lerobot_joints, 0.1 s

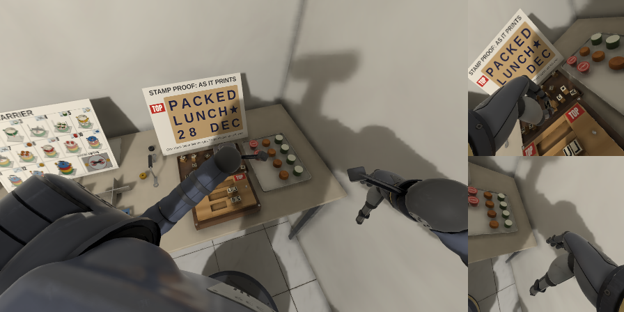R joints 52 45 -59 133 35 -98 69, 458 -146 261, 0 0 -100, 100 0 0, 96, tips 15 -12 123, 21 106 124, 4 106 125, -13 107 122, -28 104 102. L joints 3 18 -18 120 -15 -93 53, 472 254 122, 6 4 -100, -81 -58 -7, 5, tips 15 -32 124, 16 -60 125, 6 -44 67, -10 -41 59, -21 -39 53. Torso joints 784. Base. Head 29 52. Camera 115 37 709, 53 30 -79, 49 -87 0
{"right_j1.pos": 51.9, "right_j2.pos": 44.7, "right_j3.pos": -58.6, "right_j4.pos": 132.5, "right_j5.pos": 35.5, "right_j6.pos": -97.8, "right_j7.pos": 68.6, "right_grip.pos": 100, "right_thumb_x.pos": 14.9, "right_thumb_y.pos": -12.0, "right_thumb_z.pos": 123.1, "right_index_x.pos": 21.1, "right_index_y.pos": 105.7, "right_index_z.pos": 124.2, "right_middle_x.pos": 3.9, "right_middle_y.pos": 106.3, "right_middle_z.pos": 125.3, "right_ring_x.pos": -12.5, "right_ring_y.pos": 106.7, "right_ring_z.pos": 121.6, "right_little_x.pos": -28.1, "right_little_y.pos": 104.4, "right_little_z.pos": 102.2, "left_j1.pos": 3.3, "left_j2.pos": 18.2, "left_j3.pos": -18.0, "left_j4.pos": 119.8, "left_j5.pos": -15.3, "left_j6.pos": -92.9, "left_j7.pos": 53.1, "left_grip.pos": 5, "left_thumb_x.pos": 15.2, "left_thumb_y.pos": -32.0, "left_thumb_z.pos": 124.1, "left_index_x.pos": 15.8, "left_index_y.pos": -60.0, "left_index_z.pos": 125.1, "left_middle_x.pos": 6.5, "left_middle_y.pos": -43.8, "left_middle_z.pos": 66.7, "left_ring_x.pos": -9.9, "left_ring_y.pos": -40.7, "left_ring_z.pos": 58.7, "left_little_x.pos": -21.2, "left_little_y.pos": -39.4, "left_little_z.pos": 53.3, "t1.pos": 784.5, "forward.pos": 0.0, "left.pos": 0.0, "turn_left.pos": 0.0, "pan.pos": 29.4, "tilt.pos": 52.3}

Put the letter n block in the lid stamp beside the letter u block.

{"right_j1.pos": 52.0, "right_j2.pos": 44.7, "right_j3.pos": -58.6, "right_j4.pos": 132.6, "right_j5.pos": 35.5, "right_j6.pos": -97.9, "right_j7.pos": 68.7, "right_grip.pos": 100, "right_thumb_x.pos": 14.9, "right_thumb_y.pos": -12.0, "right_thumb_z.pos": 123.1, "right_index_x.pos": 21.1, "right_index_y.pos": 105.6, "right_index_z.pos": 124.3, "right_middle_x.pos": 3.9, "right_middle_y.pos": 106.3, "right_middle_z.pos": 125.3, "right_ring_x.pos": -12.6, "right_ring_y.pos": 106.7, "right_ring_z.pos": 121.6, "right_little_x.pos": -28.1, "right_little_y.pos": 104.3, "right_little_z.pos": 102.2, "left_j1.pos": -3.8, "left_j2.pos": 15.9, "left_j3.pos": -22.8, "left_j4.pos": 126.4, "left_j5.pos": -26.5, "left_j6.pos": -98.1, "left_j7.pos": 60.3, "left_grip.pos": 0, "left_thumb_x.pos": 16.2, "left_thumb_y.pos": -43.0, "left_thumb_z.pos": 121.0, "left_index_x.pos": 16.7, "left_index_y.pos": -49.9, "left_index_z.pos": 122.2, "left_middle_x.pos": 6.4, "left_middle_y.pos": -43.8, "left_middle_z.pos": 64.0, "left_ring_x.pos": -9.9, "left_ring_y.pos": -41.4, "left_ring_z.pos": 56.5, "left_little_x.pos": -21.1, "left_little_y.pos": -40.3, "left_little_z.pos": 52.0, "t1.pos": 784.0, "forward.pos": 0.0, "left.pos": 0.0, "turn_left.pos": 0.0, "pan.pos": 29.4, "tilt.pos": 52.3}
